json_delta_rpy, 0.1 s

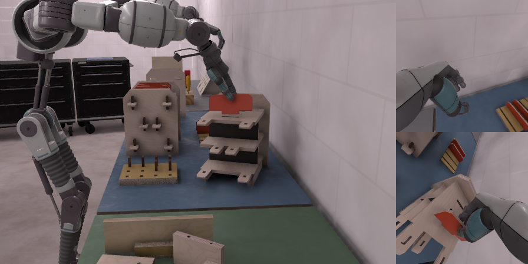R 766 -609 307, 41 -43 -81, 39 88 -27, 4, tips 21 45 153, 33 69 155, 9 70 154. L 812 356 416, -1 -47 -88, -100 2 -1, 42, tips 21 -27 153, 34 -89 154, 9 -89 154. Base. Camera 549 -2011 565, 7 96 -26, 100 -7 -1

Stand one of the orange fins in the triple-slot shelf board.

{"right": {"position": {"x": 0.3, "y": -0.4, "z": -2.1}, "rotation": {"roll": 0.2, "pitch": 0.0, "yaw": -0.2}, "grip": 0.00}}
